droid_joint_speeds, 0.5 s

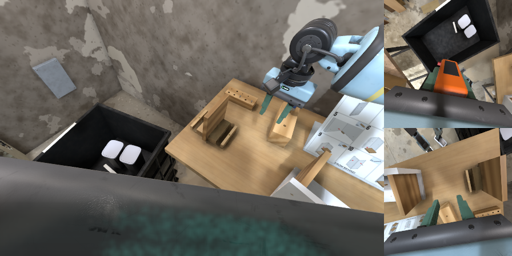R joints 94 37 -83 97 -90 94 92, 463 -169 242, -7 4 -100, 53 85 0, 42. L joints 111 99 -74 120 103 -115 53, 249 504 382, 0 1 -100, 49 -87 -1, 42. Torso joints 510. Base. Head 9 53. Camera 96 11 626, 59 9 -80, 15 -99 0

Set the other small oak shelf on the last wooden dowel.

[0.07, -0.74, -0.06, -0.95, -0.14, -0.02, -0.31, 0.62, 0.00, 0.00, 0.00, 0.00, 0.00, 0.00, 0.00, 0.71, 0.000, 0.000, 0.000, 0.000, 0.00, 0.00]
